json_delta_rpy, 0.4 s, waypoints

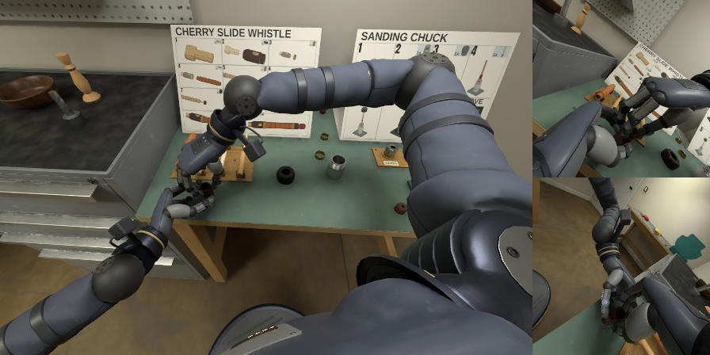R 432 -37 935, 3 4 -100, 7 100 4, 20, tips 15 29 125, 24 63 125, 6 64 125, -10 43 56, -22 42 51. L 434 -32 910, 12 -95 -28, -99 -12 0, 24, tips 15 -27 124, 23 -66 125, 6 -67 125, -10 -42 57, -22 -42 51. Base. Camera 117 -34 1331, 55 -28 -79, -45 -89 0

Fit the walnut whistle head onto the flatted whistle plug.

{"right": {"position": {"x": 0.1, "y": 0.2, "z": -0.6}, "grip": 0.35, "thumb": {"thumb_x": 0.8, "thumb_y": -8.9, "thumb_z": 0.1}, "index": {"index_x": 0.0, "index_y": 9.9, "index_z": 0.1}, "middle": {"middle_x": 0.0, "middle_y": 9.8, "middle_z": 0.1}, "ring": {"ring_x": -0.1, "ring_y": -0.9, "ring_z": 1.9}, "little": {"little_x": 0.6, "little_y": -0.4, "little_z": 0.3}}, "left": {"position": {"x": 0.2, "y": -0.1, "z": -0.7}, "grip": 0.10, "thumb": {"thumb_x": 1.2, "thumb_y": -9.1, "thumb_z": -2.2}, "index": {"index_x": -0.9, "index_y": 3.2, "index_z": -1.5}, "middle": {"middle_x": -0.2, "middle_y": 3.4, "middle_z": -1.1}, "ring": {"ring_x": -0.6, "ring_y": -0.4, "ring_z": -0.2}, "little": {"little_x": 0.4, "little_y": 0.1, "little_z": -0.1}}}
